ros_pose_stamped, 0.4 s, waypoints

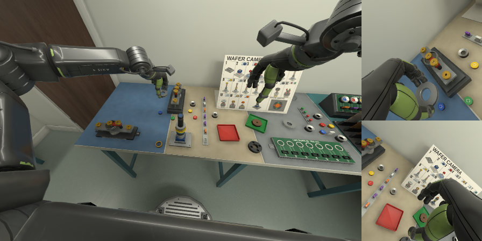R 431 -195 314, 0 0 -100, 100 0 0, 56, tips 15 12 125, 24 82 126, 6 82 125, -10 40 66, -21 39 59. L 578 148 176, 2 0 -100, -98 18 -2, 43, tips 15 -14 124, 24 -72 126, 6 -73 125, -10 -41 57, -21 -40 52. Base. Head 6 50. Camera 99 7 545, 63 6 -77, 10 -99 0
right_pose: {position: {x: 0.4314, y: -0.1955, z: 0.3139}, orientation: {x: -0.705, y: -0.709, z: -0.001, w: 0.002}}
right_gripper: {position: 0.0556}
right_thumb: {thumb_x: 0.0151, thumb_y: 0.0115, thumb_z: 0.1246}
right_index: {index_x: 0.0240, index_y: 0.0823, index_z: 0.1257}
right_middle: {middle_x: 0.0062, middle_y: 0.0819, middle_z: 0.1249}
right_ring: {ring_x: -0.0097, ring_y: 0.0403, ring_z: 0.0658}
right_little: {little_x: -0.0214, little_y: 0.0392, little_z: 0.0594}
left_pose: {position: {x: 0.5780, y: 0.1478, z: 0.1758}, orientation: {x: -0.640, y: 0.768, z: -0.006, w: 0.007}}
left_gripper: {position: 0.0428}
left_thumb: {thumb_x: 0.0146, thumb_y: -0.0143, thumb_z: 0.1245}
left_index: {index_x: 0.0238, index_y: -0.0717, index_z: 0.1257}
left_middle: {middle_x: 0.0062, middle_y: -0.0726, middle_z: 0.1254}
left_ring: {ring_x: -0.0100, ring_y: -0.0411, ring_z: 0.0569}
left_little: {little_x: -0.0213, little_y: -0.0400, little_z: 0.0521}
base: {forward: 0.0000, left: 0.0000, turn_left: 0.000}
head: {pan: 0.101, tilt: 0.880}

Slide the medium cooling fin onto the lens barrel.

right_pose: {position: {x: 0.4319, y: -0.1955, z: 0.3138}, orientation: {x: -0.705, y: -0.709, z: -0.001, w: 0.002}}
right_thumb: {thumb_x: 0.0151, thumb_y: 0.0102, thumb_z: 0.1246}
right_index: {index_x: 0.0240, index_y: 0.0830, index_z: 0.1249}
right_ring: {ring_x: -0.0098, ring_y: 0.0411, ring_z: 0.0651}
right_little: {little_x: -0.0213, little_y: 0.0392, little_z: 0.0592}
left_pose: {position: {x: 0.4876, y: 0.0976, z: 0.2106}, orientation: {x: -0.640, y: 0.768, z: -0.004, w: 0.005}}
left_gripper: {position: 0.0284}
left_thumb: {thumb_x: 0.0157, thumb_y: -0.0303, thumb_z: 0.1224}
left_index: {index_x: 0.0228, index_y: -0.0637, index_z: 0.1243}
left_middle: {middle_x: 0.0061, middle_y: -0.0645, middle_z: 0.1233}
left_ring: {ring_x: -0.0100, ring_y: -0.0431, ring_z: 0.0559}
left_little: {little_x: -0.0209, little_y: -0.0401, little_z: 0.0520}
base: {forward: -0.0001, left: 0.0003, turn_left: 0.001}
head: {pan: 0.095, tilt: 0.879}
